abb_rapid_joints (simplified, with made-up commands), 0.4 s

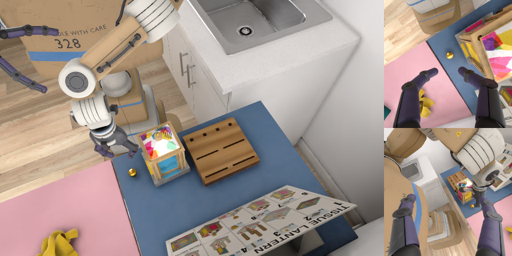R joints 99 46 -43 133 -65 28 -134, 273 -70 428, 8 82 -56, 94 -25 -24, 126, tips 0 -74 146, 0 74 147. L joints 114 -13 -118 71 -64 31 71, 408 16 154, 0 0 -100, 26 97 0, 40, tips 0 29 146, 0 -28 146. Torso joints 519. Base. Camera 800 174 872, -51 8 -85, 22 98 -4
T_ROB_R: MoveAbsJ [99.5,46.3,-42.5,133.1,-64.7,27.7,-134.3], v10, fine, tool0;
T_ROB_R: g_MoveTo 126.1;
T_ROB_R: Set_thumb [0.0,-74.4,146.1];
T_ROB_R: Set_index [0.0,73.6,146.7];
T_ROB_L: MoveAbsJ [113.9,-13.3,-118.4,71.1,-64.4,31.5,70.9], v10, fine, tool0;
T_ROB_L: g_MoveTo 40.1;
T_ROB_L: Set_thumb [0.0,28.8,145.7];
T_ROB_L: Set_index [0.0,-27.9,146.3];
Set_torso [519.5];
Set_base [0.0,0.0,0.0];

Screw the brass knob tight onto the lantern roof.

T_ROB_R: MoveAbsJ [99.4,46.4,-42.4,133.1,-64.6,27.8,-134.3], v10, fine, tool0;
T_ROB_L: MoveAbsJ [104.4,-15.0,-123.7,69.0,-58.5,24.2,72.0], v200, fine, tool0;
T_ROB_L: Set_thumb [0.0,28.9,145.7];
T_ROB_L: Set_index [0.0,-28.0,146.2];
Set_base [0.2,0.2,0.0];
